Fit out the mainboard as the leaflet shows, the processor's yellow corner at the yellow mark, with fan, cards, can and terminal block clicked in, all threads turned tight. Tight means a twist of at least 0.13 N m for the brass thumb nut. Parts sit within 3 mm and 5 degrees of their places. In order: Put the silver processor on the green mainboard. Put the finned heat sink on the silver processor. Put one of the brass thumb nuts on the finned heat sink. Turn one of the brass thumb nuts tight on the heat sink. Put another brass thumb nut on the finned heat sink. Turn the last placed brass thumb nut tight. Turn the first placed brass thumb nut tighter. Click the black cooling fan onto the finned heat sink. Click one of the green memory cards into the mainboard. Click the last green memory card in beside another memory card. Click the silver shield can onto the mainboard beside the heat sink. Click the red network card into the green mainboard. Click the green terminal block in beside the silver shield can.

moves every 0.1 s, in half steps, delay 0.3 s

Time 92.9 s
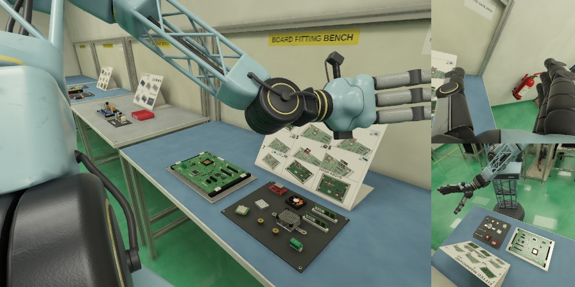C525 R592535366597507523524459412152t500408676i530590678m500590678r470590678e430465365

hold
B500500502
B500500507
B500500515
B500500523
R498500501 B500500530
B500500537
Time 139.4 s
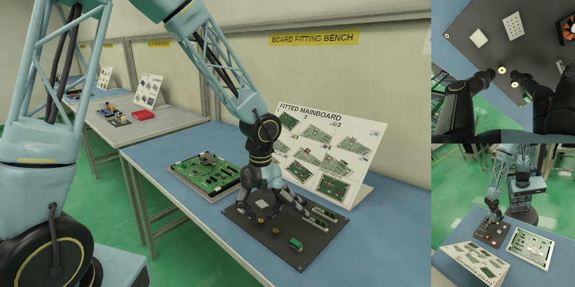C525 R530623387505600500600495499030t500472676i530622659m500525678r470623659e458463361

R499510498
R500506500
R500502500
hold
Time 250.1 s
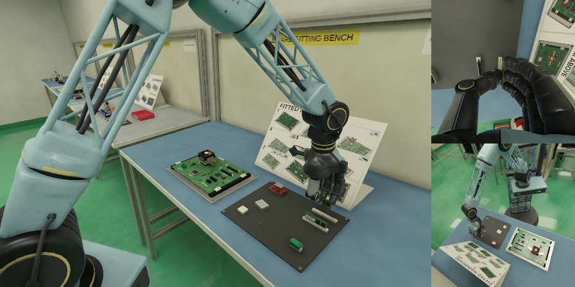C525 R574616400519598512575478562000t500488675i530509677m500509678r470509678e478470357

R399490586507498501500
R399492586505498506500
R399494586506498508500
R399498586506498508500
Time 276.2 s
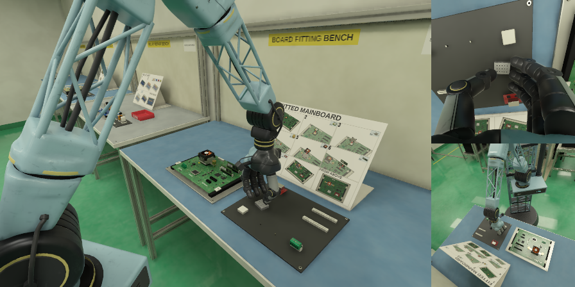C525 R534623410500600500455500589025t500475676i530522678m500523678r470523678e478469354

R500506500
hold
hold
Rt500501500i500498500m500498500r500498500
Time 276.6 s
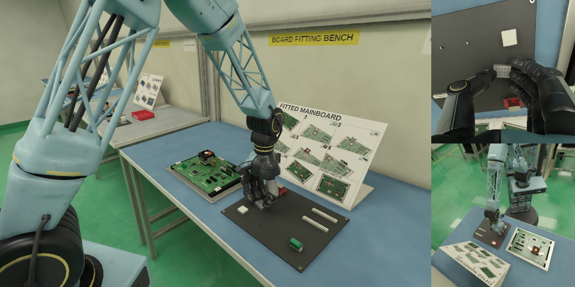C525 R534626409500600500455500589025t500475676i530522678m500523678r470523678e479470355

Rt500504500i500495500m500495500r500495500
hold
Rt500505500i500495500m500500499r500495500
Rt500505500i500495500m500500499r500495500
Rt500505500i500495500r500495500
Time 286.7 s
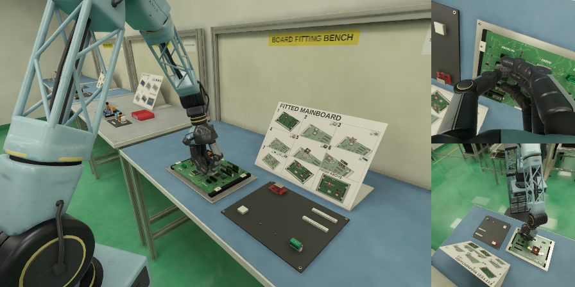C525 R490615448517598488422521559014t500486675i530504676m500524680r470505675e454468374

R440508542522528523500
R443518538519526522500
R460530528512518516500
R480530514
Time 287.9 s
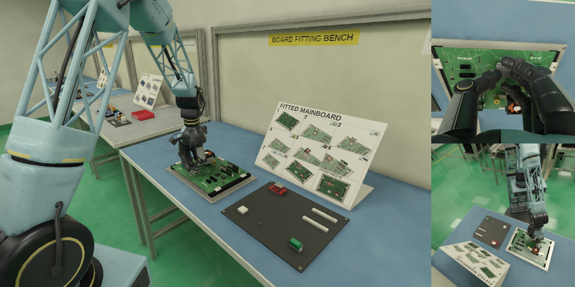C525 R474618459498600504436495577014t500486675i530504676m500524680r470505675e457469374

R499506498
R500506500
R500508500
R500510500
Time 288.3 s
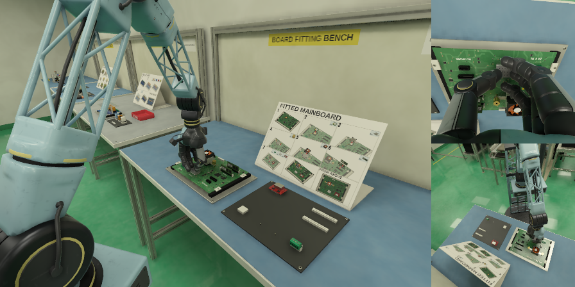C525 R474619459497600504436495577014t500486675i530504676m500524680r470505675e457469374

R500512500
R500510500
R499514498
R499518498500500500500
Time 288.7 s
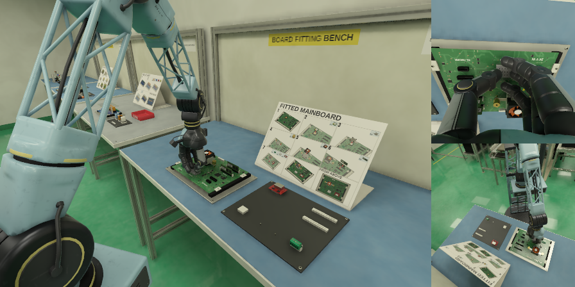C525 R475621459497600505436495577014t500486675i530504676m500524680r470505675e458470375

R497520499
R497522499
hold
hold
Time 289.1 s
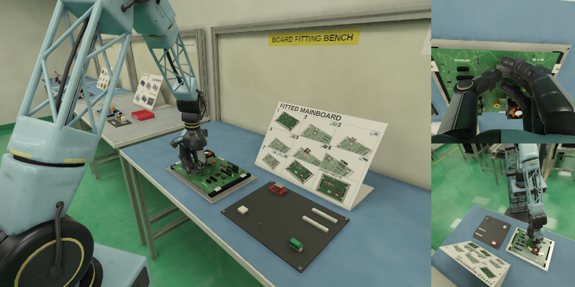C525 R475621459497600505436494577015t500487675i530504676m500524680r470505675e458470375

R498514501
R498506501
R497500499
R497494499
R497492499
hold
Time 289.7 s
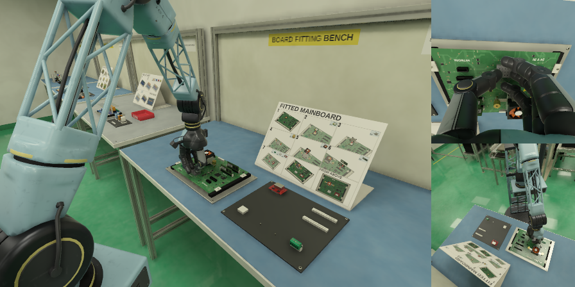C525 R475621459497600505436494577015t500487675i530504676m500524680r470505675e458470375

hold
Rt500508496i500502500m500488496r500502501
Rt500500499i500509502m500492497r500508502
Rt500492500i500516502m500497498r500515502
Rt500489501i500517502m500499498r500515502
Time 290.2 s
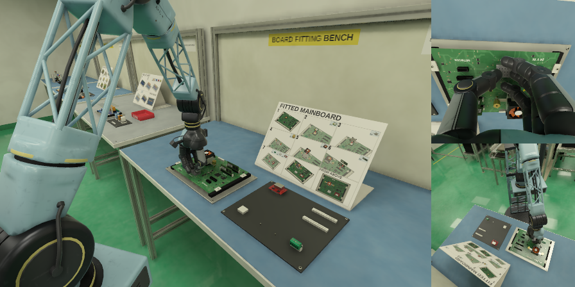C525 R475621459497600504437495577014t500487675i530504676m500524680r470506676e458470375

Rt500488501r500511501
Rt500493501
Rt500497500
hold
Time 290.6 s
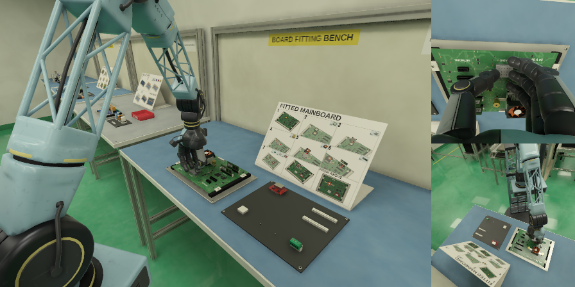C525 R474620459497600505436495577021t500478676i530520678m500522678r470521678e457469375

hold
R500496500
R500490500
R500482500
R500476500
R500470500
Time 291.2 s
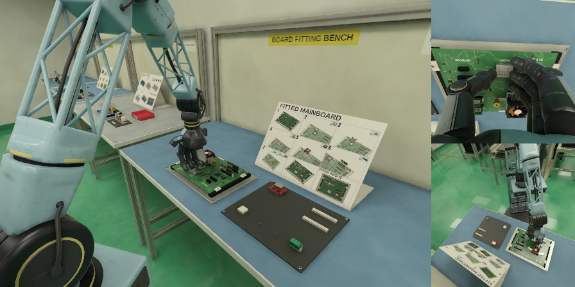C525 R474620459497600505436495577024t500475676i530523678m500523678r470523678e457469374

R500476500
hold
hold
hold
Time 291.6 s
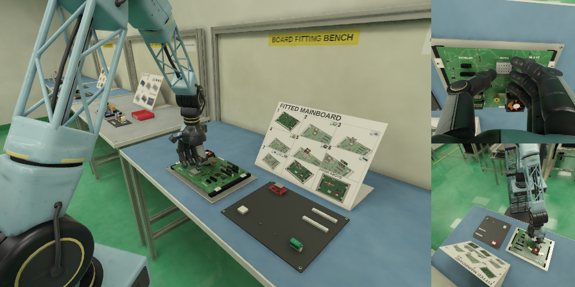C525 R474614459497600505436495577024t500475676i530523678m500523678r470523678e456467371

R500498500
R509494496504500498500t500503500i500497500m500497500r500497500
R523486489512500492500t500503499i500499499m500498499r500499499
R548482480520502486500t500501500i500499500m500499500r500499500
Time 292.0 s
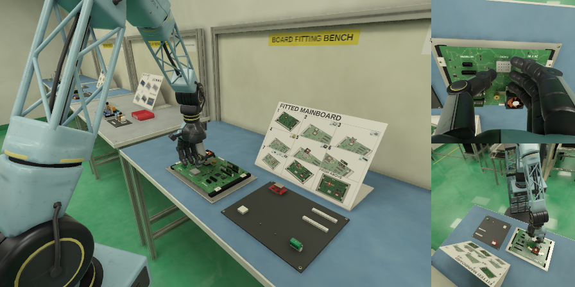C525 R474614459497600505436495577024t500475676i530523678m500523678r470523678e456467371

R573484468530502479500t500501500m500499500
R597490461529502477500t500505499i500497500m500498500r500498500
R615492452521500479500t500501500i500499500m500499500r500499500
R624494454510500484500t500501500
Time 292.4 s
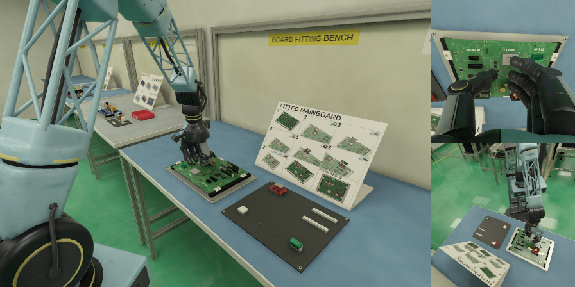C525 R483611456506598517436490577021t500477676i530521678m500521678r470521678e453463363

R629498454501502488500t500505498i500498499m500497499r500497499
R626502453498502492500t500499500i500499500m500499500r500499500
R627504455498502492500
R629504454493502494500m500501501
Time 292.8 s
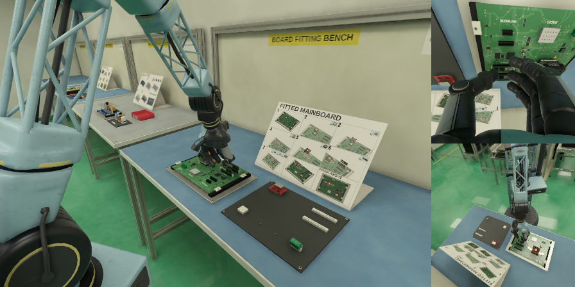C525 R508610446517595527436490576017t500480675i530520678m500520678r470520678e457461356

R628506457487502502500
R619510461479502512500t500499501
R606514467471502523500
R586518475469500528500e584560542
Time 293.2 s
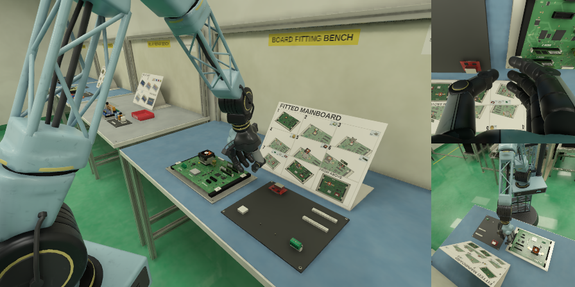C525 R535611437519596522436495577017t500479675i530519678m500519678r470519678e469465354

R558522486475500523500
R531522492485500514500
hold
R502504499498500501500
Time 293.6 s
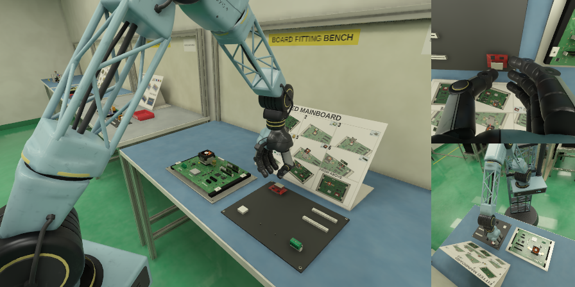C525 R552614431503600503437499577018t500478676i530519678m500519678r470519678e486476361

hold
hold
R500510500
R498518501
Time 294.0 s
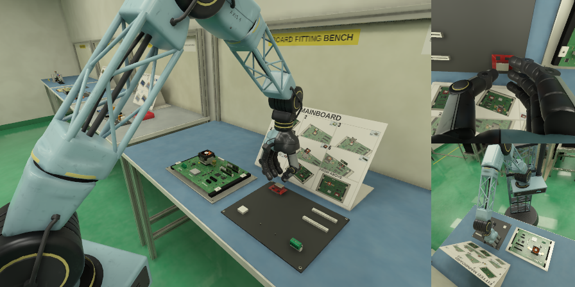C525 R554616431500600500437500577018t500478676i530519678m500519678r470519678e489478362

R498524501
R498524501
R500520500
R500516500
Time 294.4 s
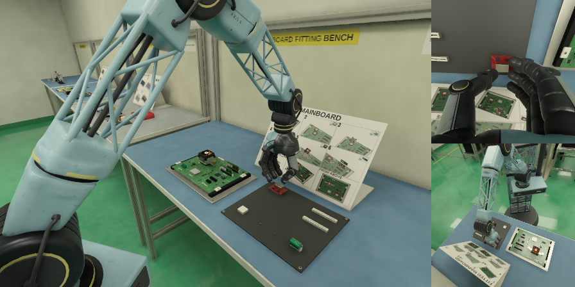C525 R554619431500600500437500577018t500478676i530519678m500519678r470519678e490479363

R500510500
R500506500
R500502500
Rt500502500i500499501m500498500r500499501
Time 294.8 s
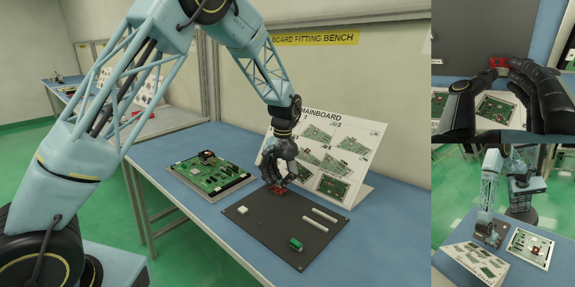C525 R554623431500600500437500577018t500478676i530519678m500519678r470519678e491481364

Rt500505500i500496501m500494500r500496501
hold
Rt500505500i500494500m500499500r500494500
Rt500506500i500493500m500500499r500493500
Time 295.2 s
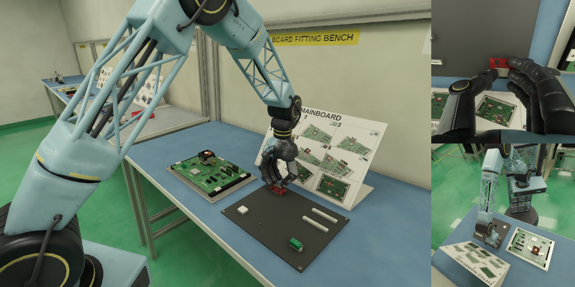C525 R554623431500600500437500577016t500479676i530518678m500519679r470519678e491481364

Rt500506500
Rt500506499i500494499r500494499
Rt500506500i500495499r500495499
Rt500503498i500497499m500497499r500497499
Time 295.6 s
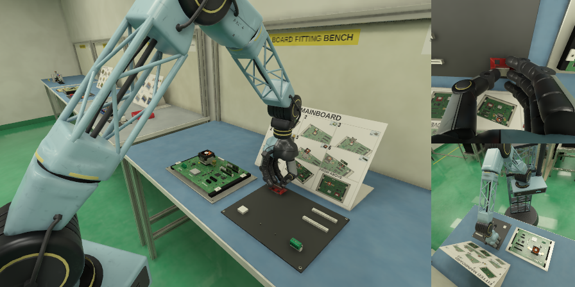C525 R554622431500600500437500577010t500484676i530511679m500518678r470512679e491481364

Rt500507496i500497498m500494498r500497498
Rt500510495i500496498m500492498r500496498
hold
hold
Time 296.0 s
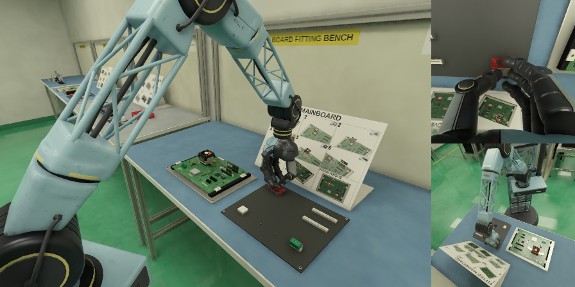C525 R554622431500600500437500577009t500487676i530507678m500519678r470507678e491481364

R498500501m500491497
R498496501
R498488501
R500482500
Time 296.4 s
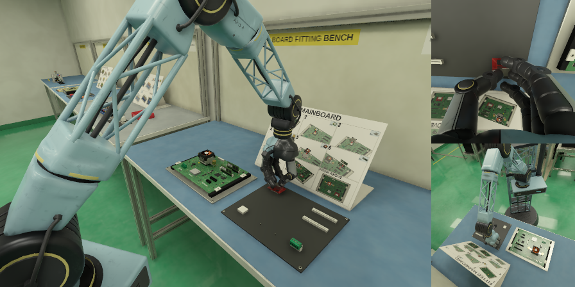C525 R554622431500600500437500577009t500489675i530504676m500520679r470504676e491481364

R500476500
R500474500
R500482500
hold
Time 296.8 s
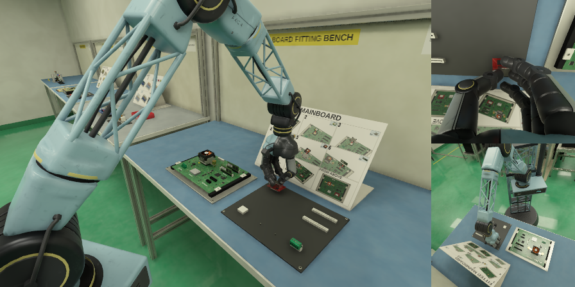C525 R553619431500600500437500577009t500489675i530504676m500521679r470504676e490479363

hold
hold
hold
R491488500503504496500
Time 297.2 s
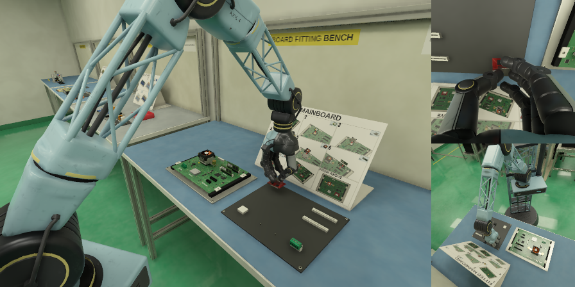C525 R553617431500600500437500577009t500489675i530504676m500521679r470504676e489479363

R483478501509512491500
R470472503515526486500
R461478503521538483500
R454482506525552484500
R452484505529560486500
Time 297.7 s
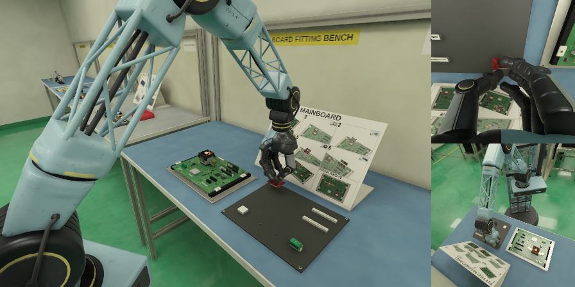C525 R551614431504600504441499581009t500489675i530503676m500521679r470504676e483474360

R450486506529564495500
R450490506528564502500
R451490508524566509500
R450492511520566515500
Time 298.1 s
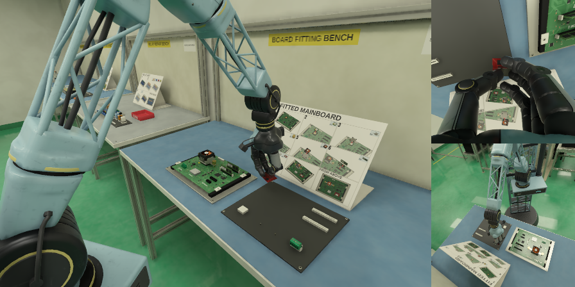C525 R542611433519597518475487596009t500489675i530503676m500521679r470504676e468465358

R451492510518566518500
R453494509516566519500
R451496510516566519500
R451496510516566519500
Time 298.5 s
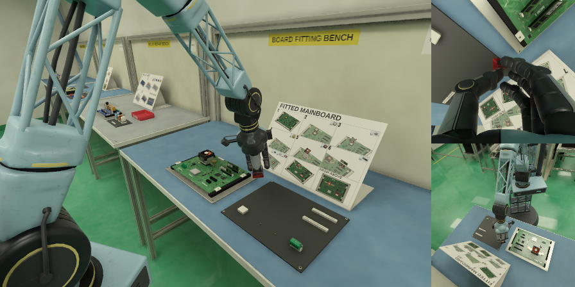C525 R532609435522595524522471593009t500489675i530503676m500521679r470504676e458462358

R452496507514566520500
R452496507515566522500
R454498511515566522500
R454498511514566520500
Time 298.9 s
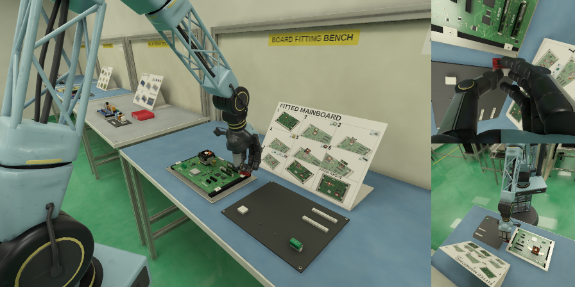C525 R523608436521595524566468568009t500489675i530503676m500521679r470504676e450460360

R451498510514566520500
R451500510514566520500
R455500508510566522500
R453502509507566523500
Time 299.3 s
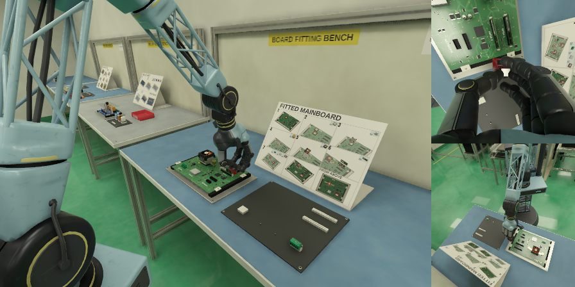C525 R513607438518595525593475527009t500489675i530503676m500521679r470504676e442459361

R452504512501566521500
R454506511497564521500
R455506512488564521500
R457506512483562519500
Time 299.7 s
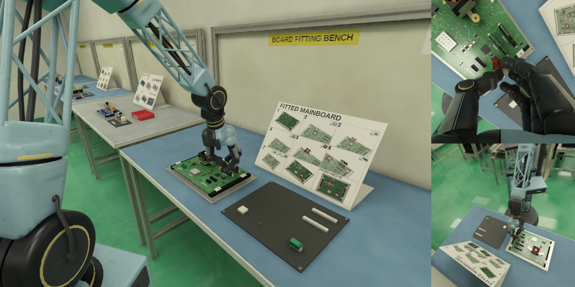C525 R503607440515596523597490479009t500489675i530503676m500521679r470504676e435460363

R459510513476556516500
R462516514473548513500
R472524511477534508500
R481530507485518505500
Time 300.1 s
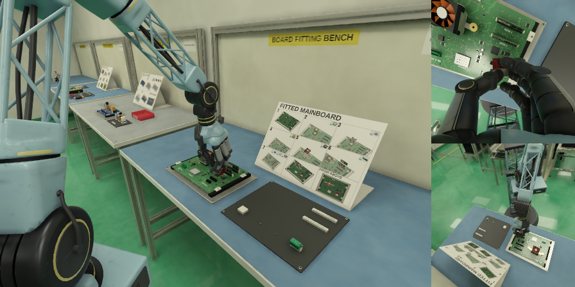C525 R494609442509599509579498439009t500489675i530503676m500521679r470504676e427464373

R492522502493508503500
R497510499496502502500
hold
hold
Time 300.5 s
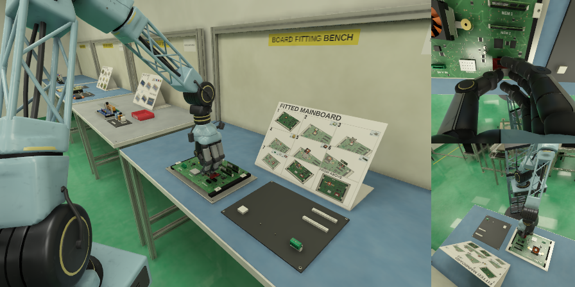C525 R488613443505600494565492424009t500489675i530503676m500521679r470504676e424469384

R502502499
R504504500
R502506499
R502506499
